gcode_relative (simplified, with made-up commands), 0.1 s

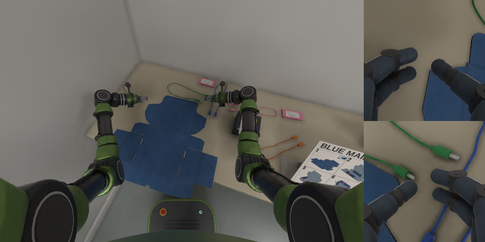R 704 -162 854, 56 37 -74, 26 -93 -27, 15, tips 0 -16 145, 12 15 146, -12 16 146. L 701 230 854, 61 -30 -73, -15 -95 27, 15, tips 0 16 146, 12 -16 147, -12 -16 146. Base. Head 0 58. Camera 103 0 1576, 53 0 -85, 0 -100 0

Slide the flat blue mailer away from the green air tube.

T1 G91 G1 X-0.1 Y0.4 Z0.2 A0.0 B0.0 C0.0 S15.0
T2 G91 G1 X0.0 Y0.0 Z0.0 A0.0 B0.0 C0.0 S15.3
